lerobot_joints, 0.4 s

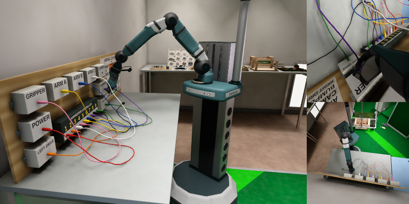R joints 36 32 97 23 -94, 524 -387 152, -4 -72 -69, 65 51 -56, 0, tips 18 39 105, 20 48 107, 7 44 63. Torso joints 635. Base. Camera 1203 758 491, -65 -69 -31, -73 69 -1
{"j1.pos": 36.5, "j2.pos": 32.3, "j3.pos": 97.5, "j4.pos": 23.3, "j5.pos": -93.9, "grip.pos": 0, "thumb_x.pos": 17.5, "thumb_y.pos": 39.4, "thumb_z.pos": 105.4, "index_x.pos": 19.6, "index_y.pos": 48.4, "index_z.pos": 107.5, "middle_x.pos": 6.8, "middle_y.pos": 44.2, "middle_z.pos": 63.3, "t1.pos": 634.9, "forward.pos": 0.0, "left.pos": 0.0, "turn_left.pos": 0.0}

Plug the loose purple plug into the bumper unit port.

{"j1.pos": 37.0, "j2.pos": 32.9, "j3.pos": 96.8, "j4.pos": 23.4, "j5.pos": -93.9, "grip.pos": 0, "thumb_x.pos": 20.0, "thumb_y.pos": 53.6, "thumb_z.pos": 97.5, "index_x.pos": 23.1, "index_y.pos": 34.8, "index_z.pos": 97.0, "middle_x.pos": 6.8, "middle_y.pos": 45.1, "middle_z.pos": 62.2, "t1.pos": 634.9, "forward.pos": 0.1, "left.pos": 0.0, "turn_left.pos": 0.0}
